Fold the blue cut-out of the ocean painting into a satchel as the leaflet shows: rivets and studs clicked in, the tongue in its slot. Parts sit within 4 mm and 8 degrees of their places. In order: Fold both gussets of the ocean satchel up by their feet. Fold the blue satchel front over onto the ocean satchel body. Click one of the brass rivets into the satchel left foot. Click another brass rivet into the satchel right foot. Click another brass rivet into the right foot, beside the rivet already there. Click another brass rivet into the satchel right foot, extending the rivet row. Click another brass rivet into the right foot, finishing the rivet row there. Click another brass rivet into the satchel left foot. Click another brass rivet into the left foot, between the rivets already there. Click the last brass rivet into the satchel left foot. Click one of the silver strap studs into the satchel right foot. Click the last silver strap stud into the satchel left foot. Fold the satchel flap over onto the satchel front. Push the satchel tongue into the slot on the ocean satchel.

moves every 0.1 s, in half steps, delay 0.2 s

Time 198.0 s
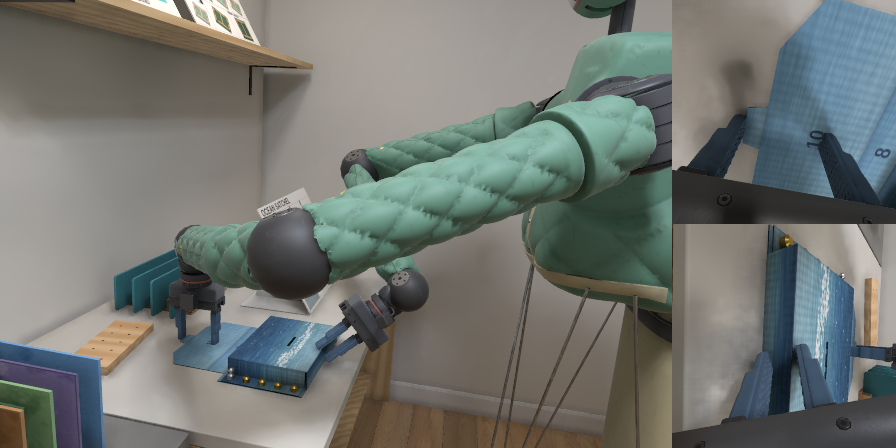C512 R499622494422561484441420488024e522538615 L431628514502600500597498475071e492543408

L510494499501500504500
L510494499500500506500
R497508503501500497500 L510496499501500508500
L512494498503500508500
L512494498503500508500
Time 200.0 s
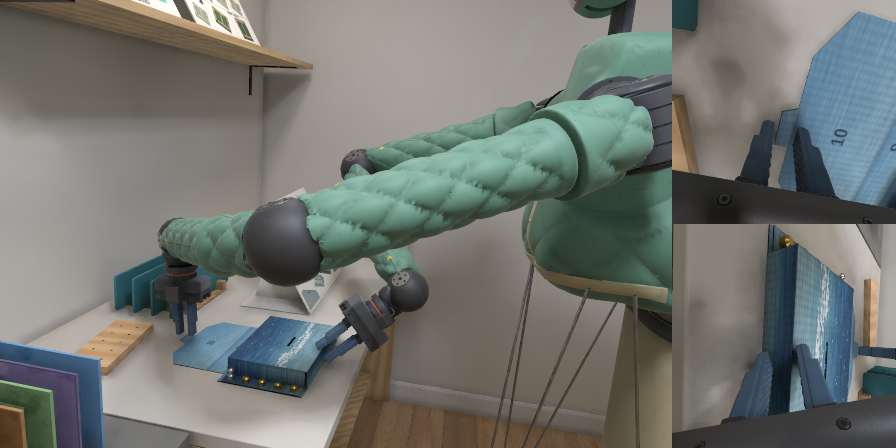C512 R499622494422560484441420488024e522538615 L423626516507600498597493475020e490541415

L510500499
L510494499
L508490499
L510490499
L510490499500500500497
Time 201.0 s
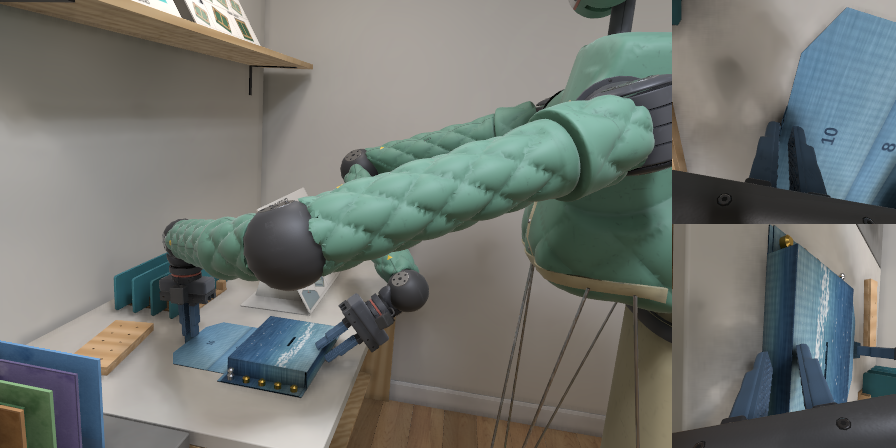C512 R499622494422560484441420488025e522538615 L426626515507600498597493475010e490542413

L501494502493500475500
L501490502496500482500
L503494501
hold
L502496499500500500490
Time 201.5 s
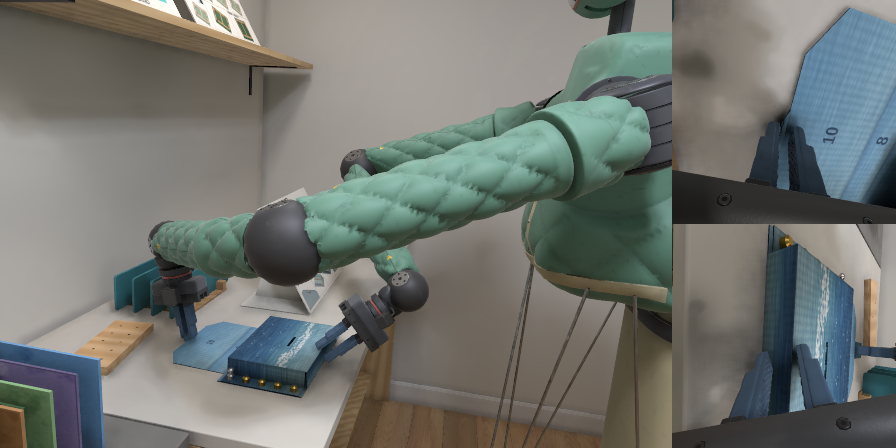C512 R499622494422560483441420488025e522538615 L425626515520598495595479476010e489543419

hold
hold
hold
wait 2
L504474501500498506500
L508450499503498514500
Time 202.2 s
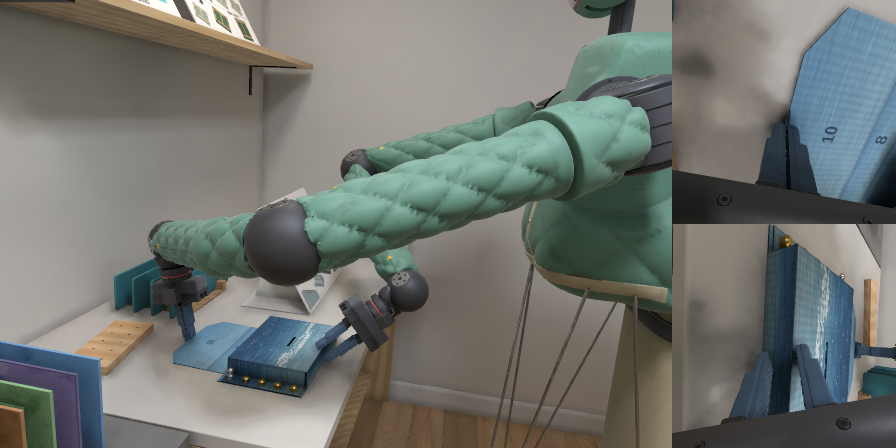C512 R499622494422560484441420488025e522538615 L425626515520598495595479476001e489543419

L518432496505500520500e497468461
L530420494506500523500
L542420492506498523500
L551426489506500523500
L559438488506500523500
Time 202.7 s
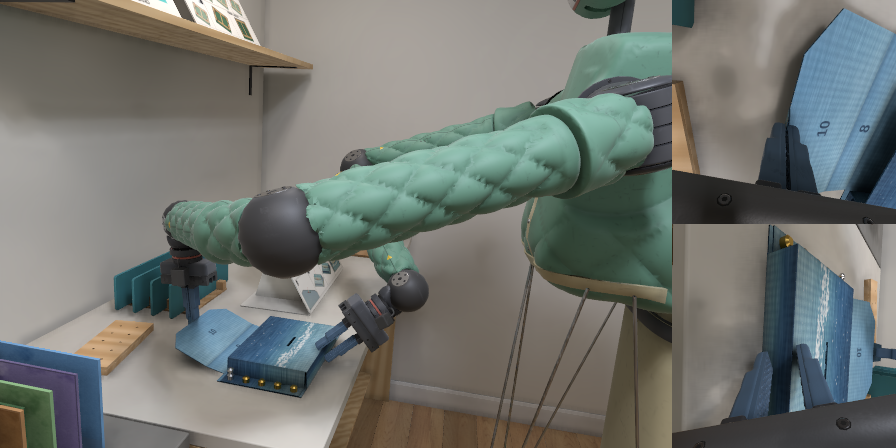C512 R499622494422560484441420488025e522538615 L429611514504600499597496475001e490534404

L567444485506500523500
L573456483506500523500
L579464483506500523500e521492446
L581476483506498523500e522494448
L579486483507500525500e524506454
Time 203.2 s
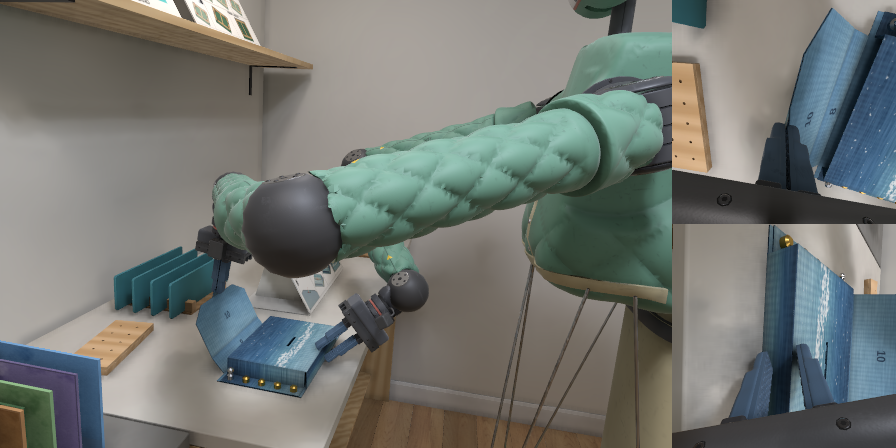C512 R499622494422560484441420488025e522538615 L446595510479598505595521476001e496529386

L577496484507500527500
L569504486507500527500
L554508490508500523500
L539508495506500517500
L511504502505500515500
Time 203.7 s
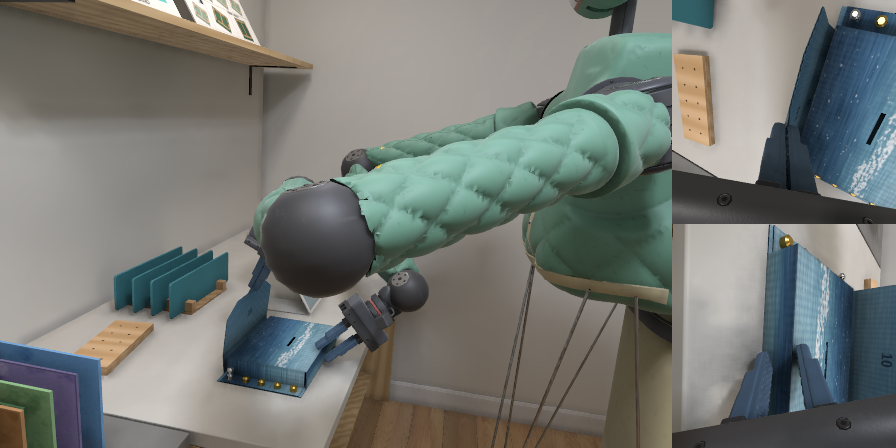C512 R499622494422560484441420488025e522538616 L465593505455588511586547478001e503531374

L486498507507500519500
L467498514507500525500
L455498516509500531500
L448504516509500533500e503522508
L443510518510500535500e502526512
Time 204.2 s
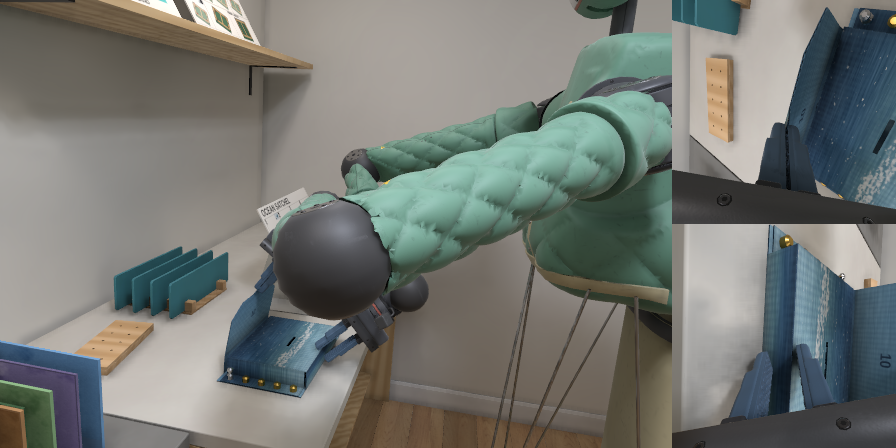C512 R499622494422560484441420488025e522538616 L463592506437576516574565481001e505535373

L436518518510500535500e502534518
L433526519510500535500e502540523
L444528515507500527500
L462526511505500520523
L480516505
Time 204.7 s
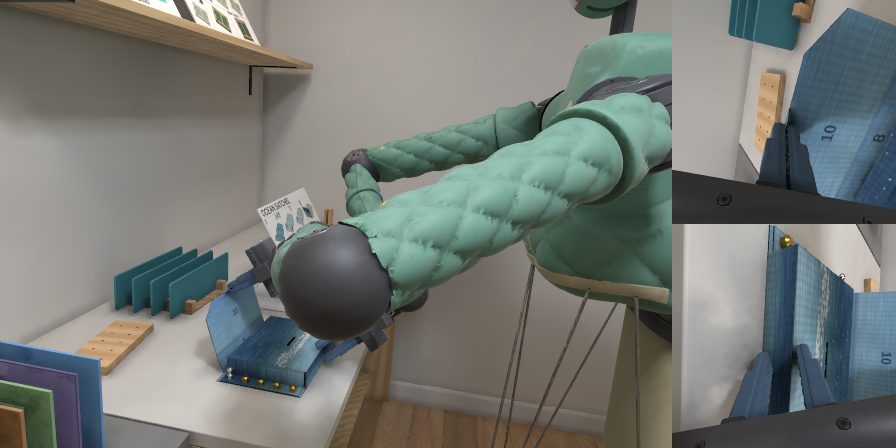C512 R499622494422560484441420488025e522538615 L446596510416550522548587488001e505543377

L496506501501498502500
hold
L505496502
L518488498
L532484493
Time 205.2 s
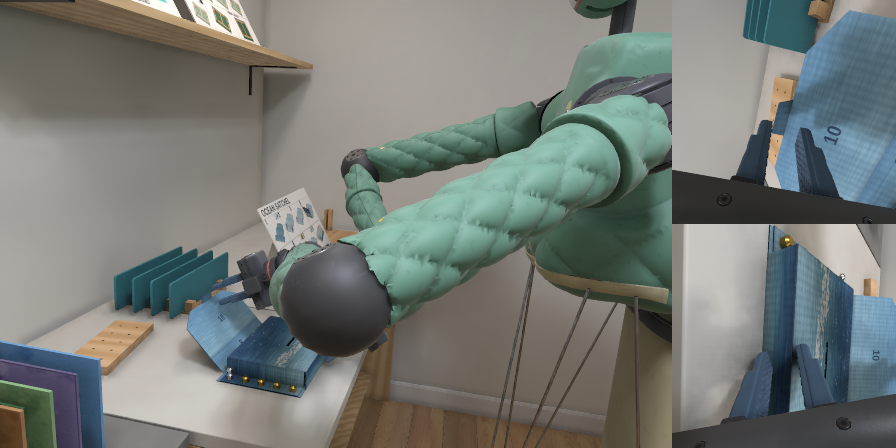C512 R499622494422560484441420488025e522538615 L442599511413544522542590490024e506546378

L525488493
hold
L501496502
hold
hold
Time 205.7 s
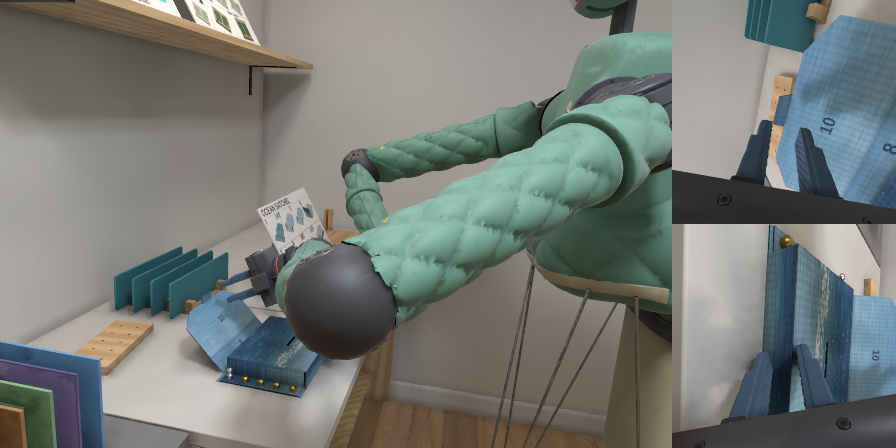C512 R499622494422560484441420488025e522538615 L446597510413544522543590490024e507546376

L503498501
hold
L503500501
hold
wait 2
L495490504495500487500
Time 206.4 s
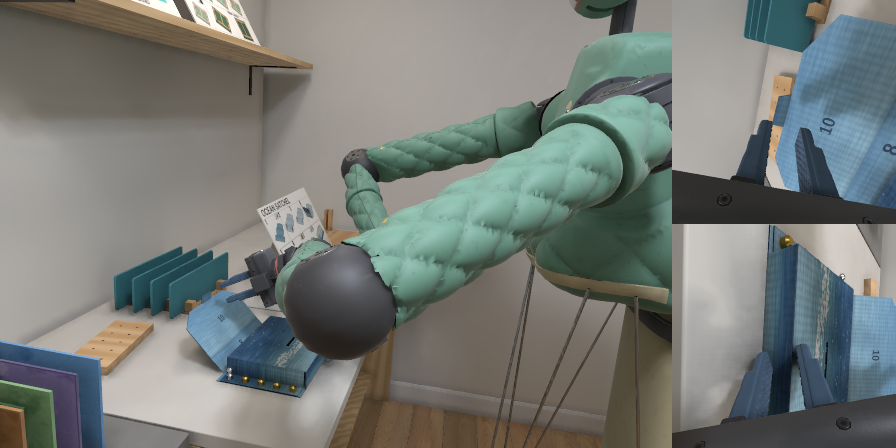C512 R499622494422560484441420488025e522538615 L446597510413544522543590489024e507546376

L487482506492500471503
L480474509489502455500e477470521
L476472510485502444505e471464527
L474476511485500438500
L472484512484500436500
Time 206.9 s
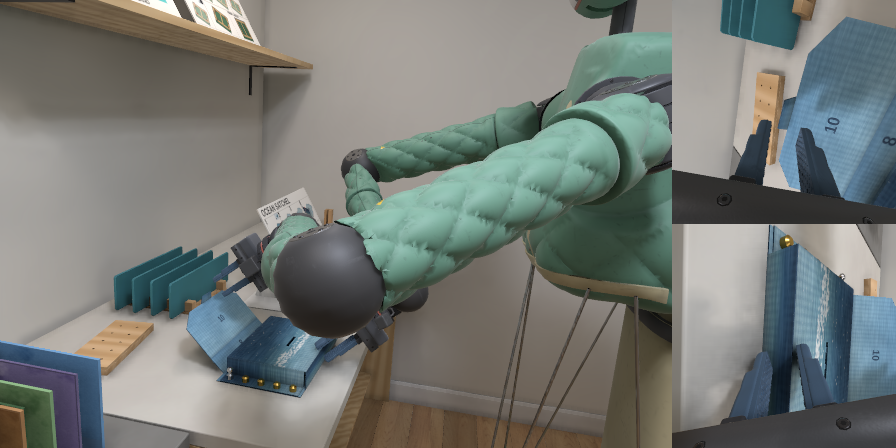C512 R499622494422560484441420488025e522538615 L442593511431570517568571482029e502539379

L468496511484500436500
L466506512484500436500
L466508512482500436500
L468512511483500438500
L474534511487500450500
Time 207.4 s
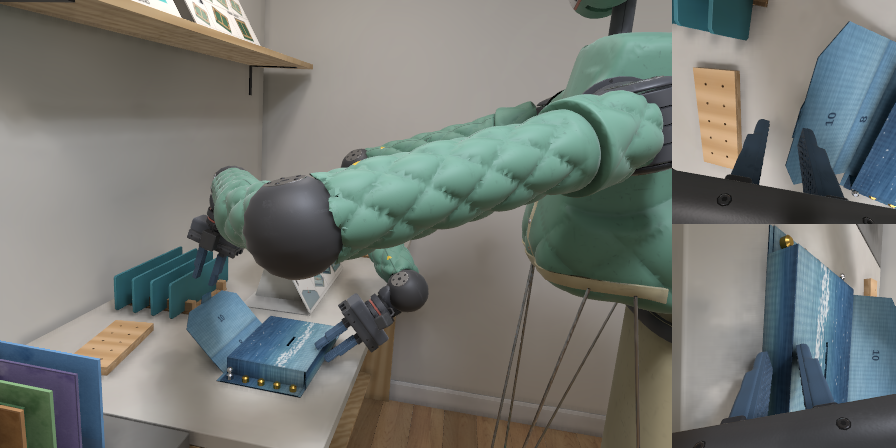C512 R499622494422560484441420488025e522538615 L432593514483599504595517475029e491530396

L482560508490500459500
L492568503495500479500e493532560
L502552499498500494509
L518520496
L535490492501500502528
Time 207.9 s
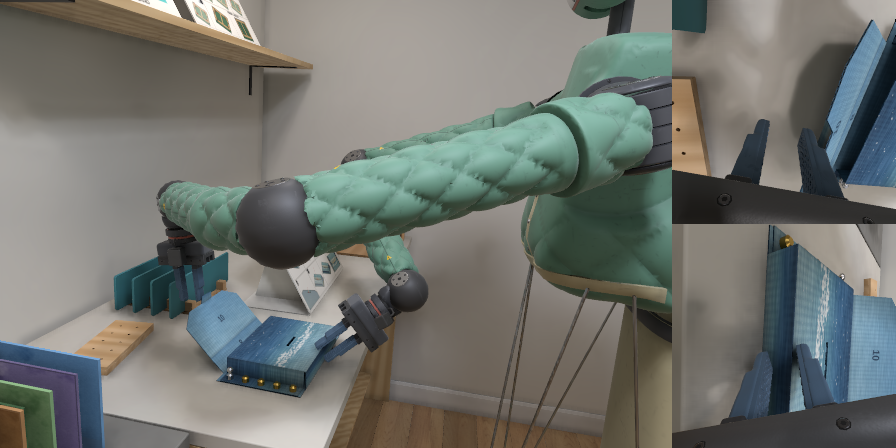C512 R499622494422560484441420488025e522538615 L427607515514599496596485475029e488535412

L550472487
L564468484500500500517
L571470484
L573474483500500500517e510496467
L574486483e512498466
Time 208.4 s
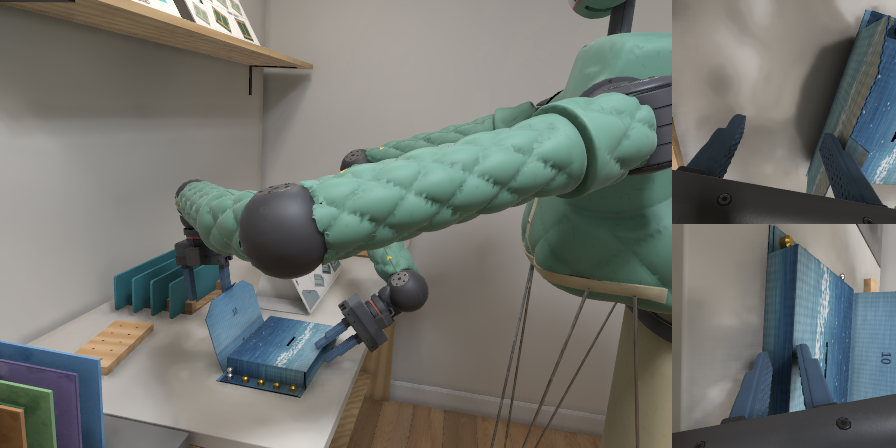C512 R499622494422560484441420488025e522538615 L441602512513599497596486475071e491535401

L574502483499500498519e513508470
L573526483497500491500
L561540485495500485500
L555554487496500482500
L549558489497500484500
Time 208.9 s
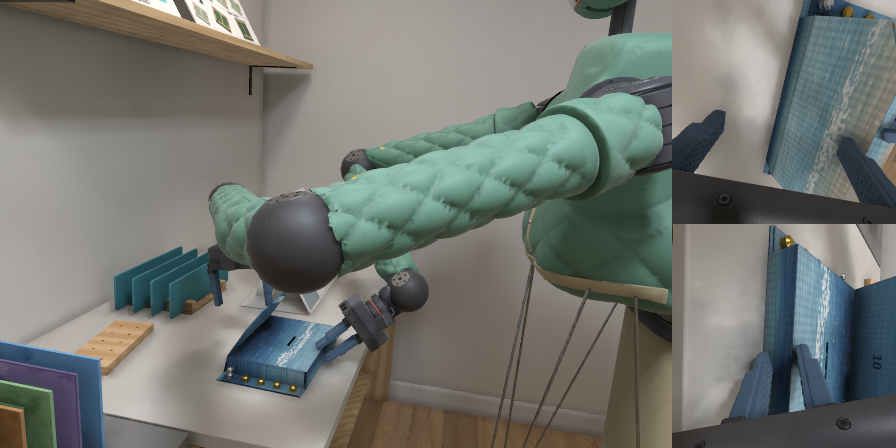C512 R499622494422560484441420488024e522538615 L460606507518598495595481475107e495537393

L537550491497500491500
L526538495498500494500
L515520499
L506506500
L504496501
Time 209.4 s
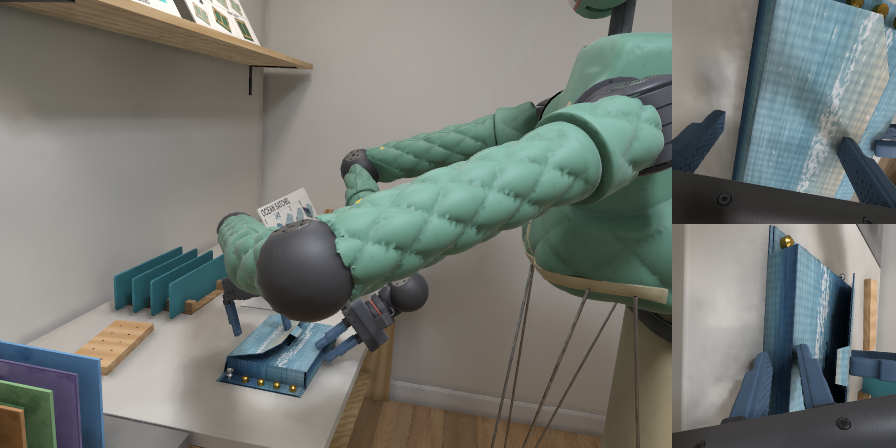C512 R499622494422560484441420488025e522538615 L468618505527596493593472476107e498544392

L508496499
L514496497
L516496497
L516494497499500504500
L516494499501500508500
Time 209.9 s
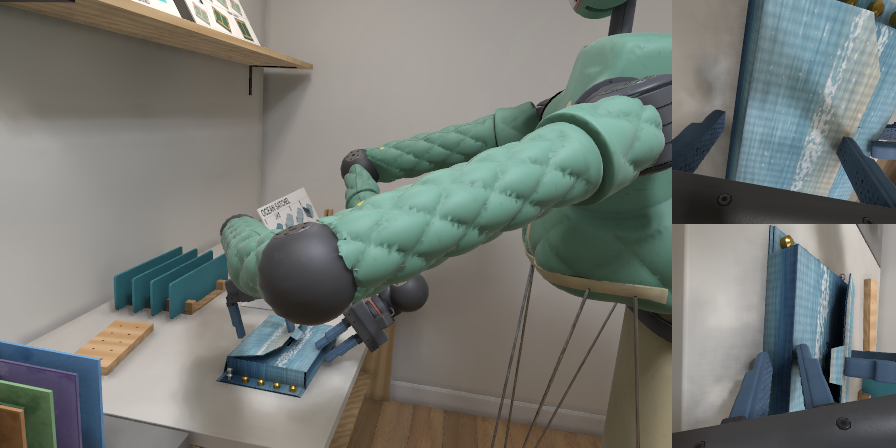C512 R499622494422560484441420488025e522538615 L470617504527596493593472476107e498544391

L513498500503500509500e502496493
L509500501503500509500
L504498501
hold
hold
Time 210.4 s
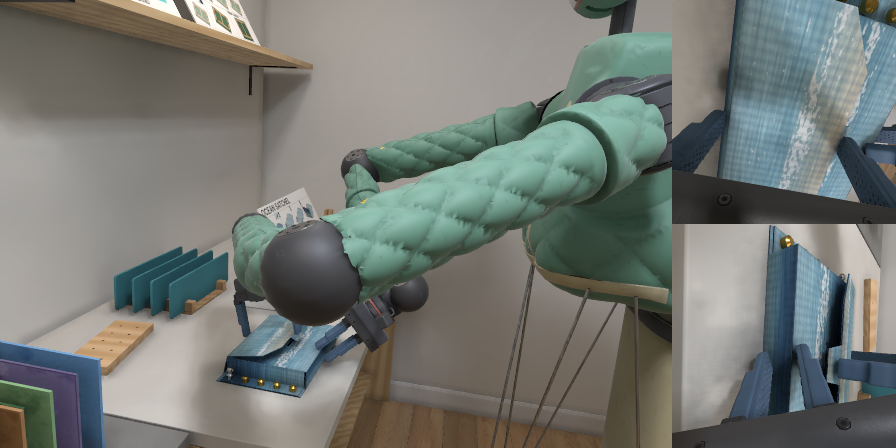C512 R499622494422560484441420488025e522538615 L473617503520598495595479475107e499543388

L499498503501500504497
L494498502503500508500
hold
L498498501499500504497
hold
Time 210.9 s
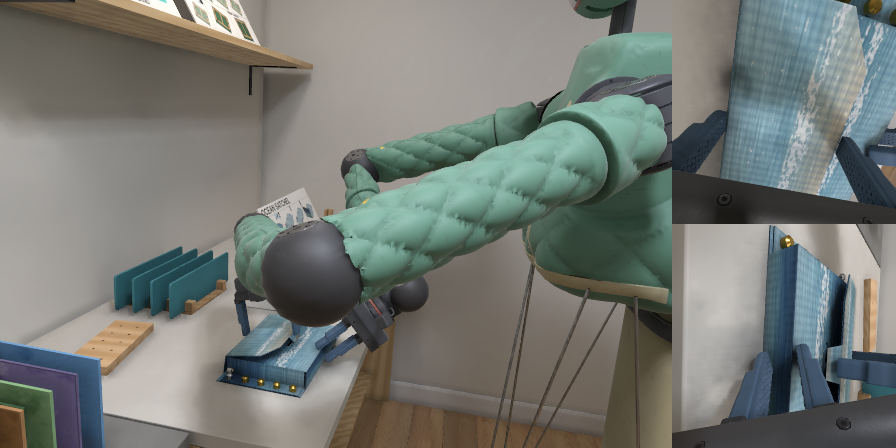C512 R499622494422560484441420488025e522538615 L472617504518598496595482475104e499543387

hold
L499500503501500502500
L498500505502500506500
L499502504501500510497
L501504504502500512496
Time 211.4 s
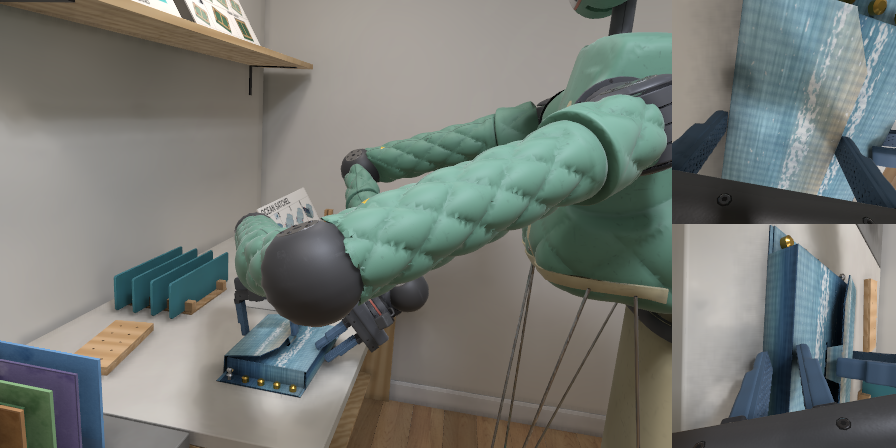C512 R499622494422560484441420488025e522538615 L471617504515599496596484475102e499543387

L501504504505500513508
R501504502 L503502503504500511500
R505490502 L503502503503500509500
R510472503
R511448507499502498500 L503500501501500502500
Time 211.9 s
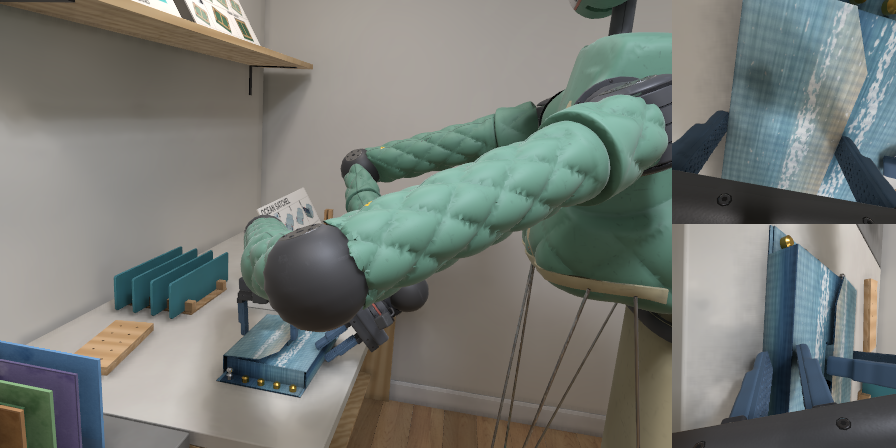C512 R499621494422561484440421488023e522538616 L471619504504600499597495475101e501543385

R506438517494504496500e503462527
R489452548486510490500e523462566
R471468580478518484500e547470600
R464480597475522483500e564482611 L503498503
R458482593476520485500e563476601
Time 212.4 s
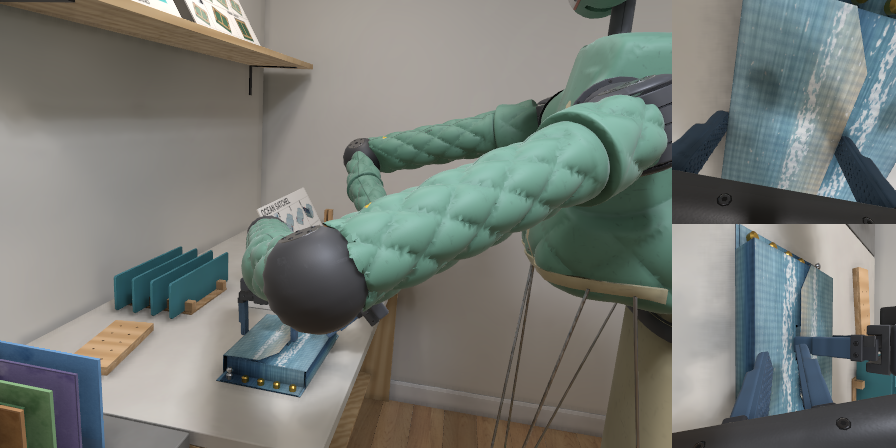C512 R497609504426565484434425501023e527530630 L471619504503600499597496475102e501543385

R440488576481514488500e549474574
R425496552489508493500e525474540
R435510531
R458522514
R481524507500500500500
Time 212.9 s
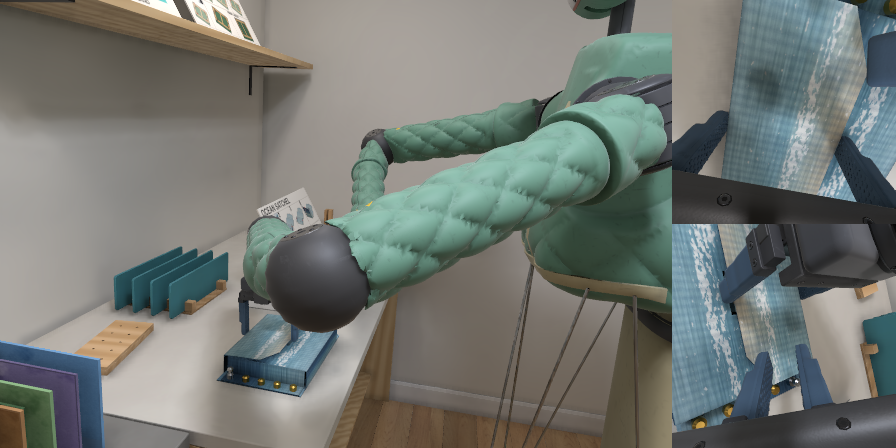C512 R481608522430570483428433519023e538524646 L471619504504600499597496475102e501543384

R496520501
R503516501
R504512501 L501498502501500502510
R502508499
R502510499 L501498502500500500500
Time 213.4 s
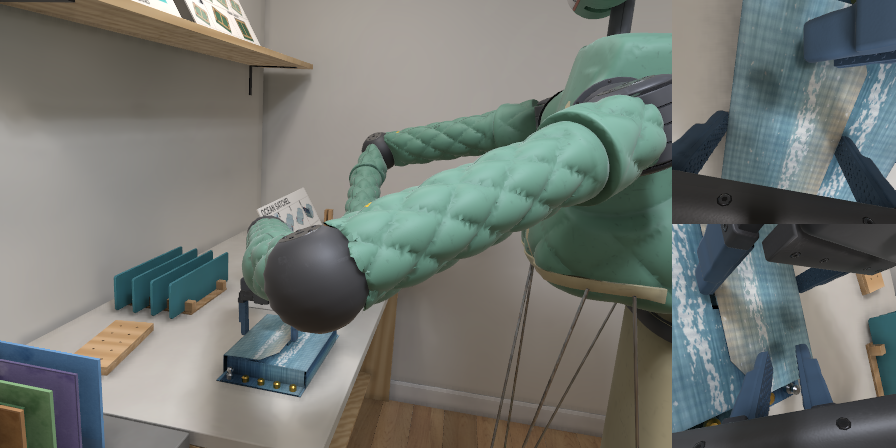C512 R478614523430570483428433519023e539527646 L471619504503600499597497475102e501543384

hold
hold
hold
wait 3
L502492499
L502472499
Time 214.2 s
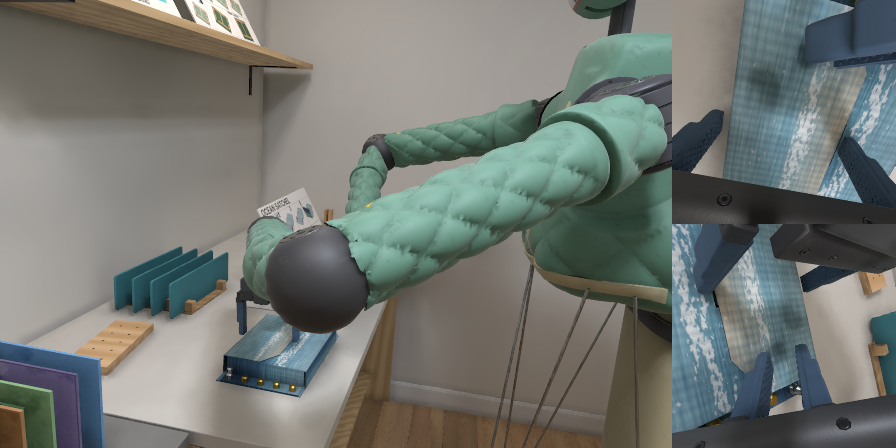C512 R478615522430570483428433519023e539528646 L471619504503600499597497475110e501543384

R503498501500500500503 L503448497
R507476502e496482499 L510432480502500506500
R517450507502502499516 L518426460503500514500
R548438515506506500500 L528436441505500520500
R578442524510510499513e508470516 L533442429506500523500e538466421
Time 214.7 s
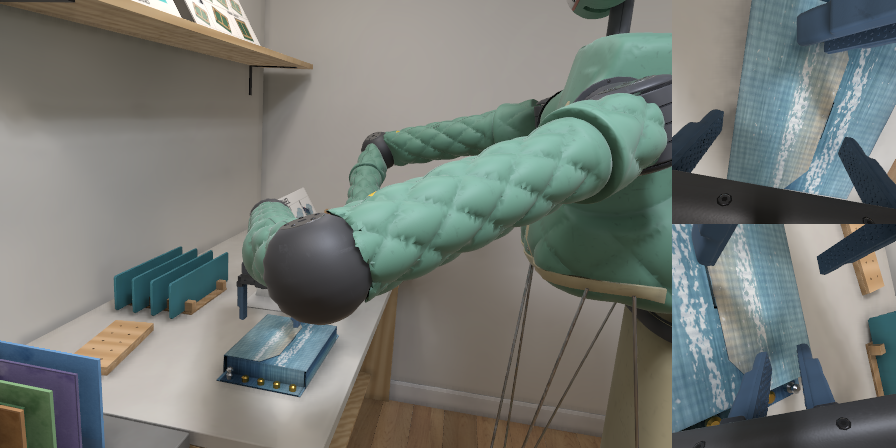C512 R479610523431570483428433519039e538524647 L472606500498600500597502475110e503537377

R591448530512512498500e505470513 L534448427506500523500
R587450531513512495508e506478511 L529450431505500521500
R573462528511510496500e505486509 L523462443504500518500
R556472521508506497500e503488503 L518470460503500514500
R529486511504504499500 L511484482
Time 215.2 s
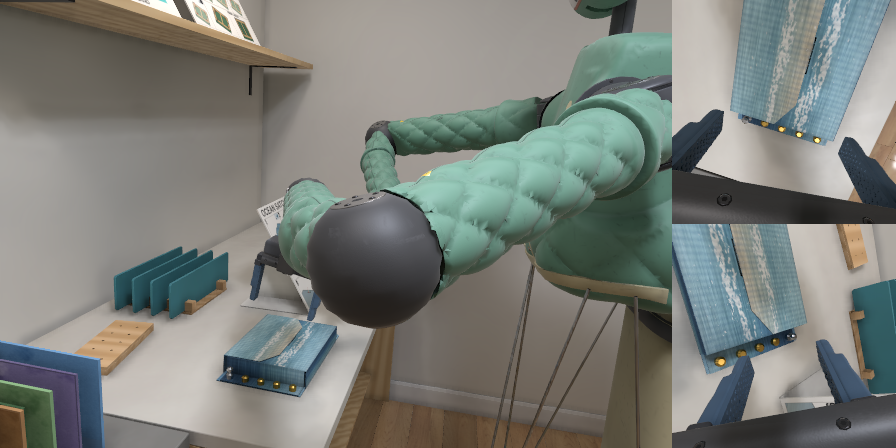C512 R501596530431572497428433519060e541517651 L480592481477597506594523475110e516528355

R510494505
hold
hold
hold
hold
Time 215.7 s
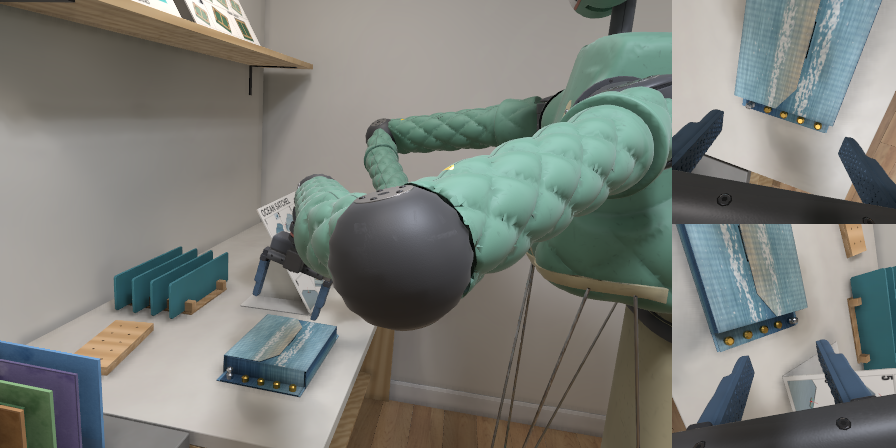C512 R504594532432573499428433519060e541517651 L481591479475597506593526476110e518527352

L504496499
R504498499
L503496501
hold
hold
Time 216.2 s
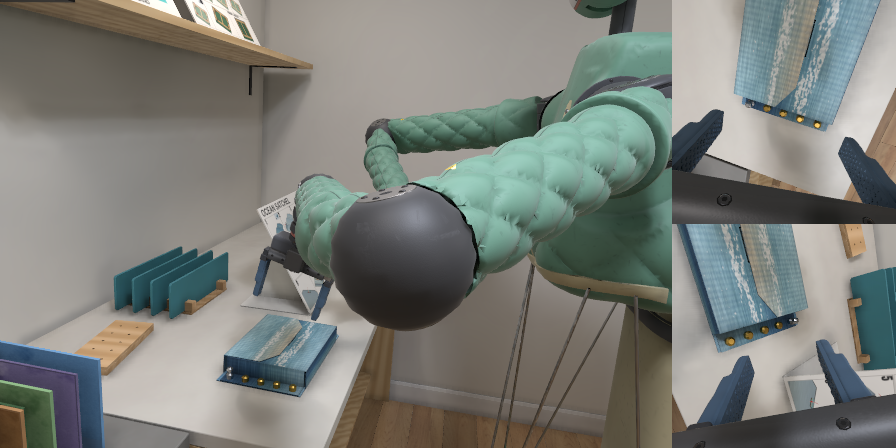C512 R504594531432573500428433519060e540517651 L481591478475597506593526476110e518526352

hold
hold
hold
hold
hold
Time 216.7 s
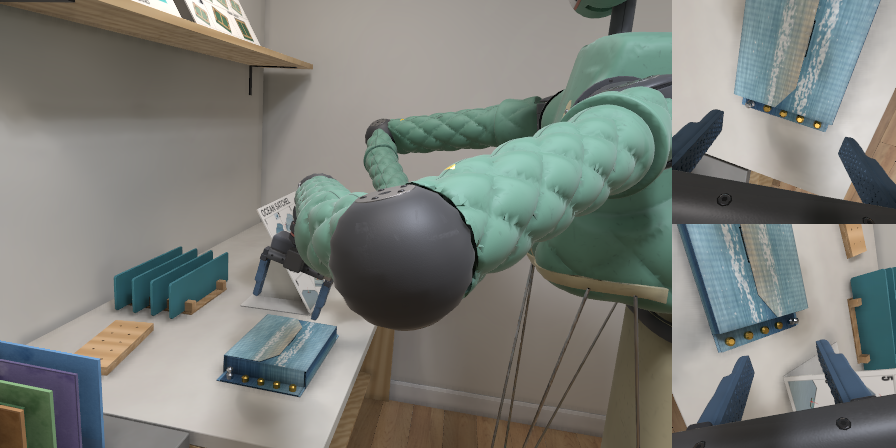C512 R504594531432573500428433519060e540517651 L481590478475597506593526476110e518526352

hold
hold
hold
hold
hold
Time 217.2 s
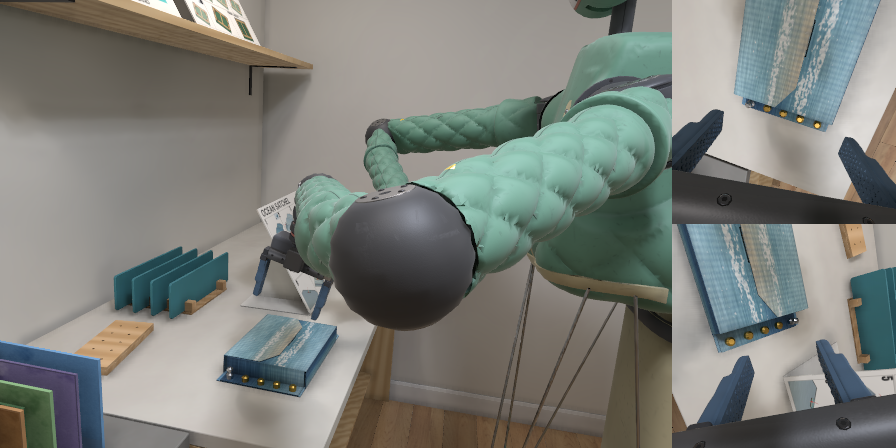C512 R504594531432573500428433519060e540517651 L481590478475597506593526476110e518526352

done
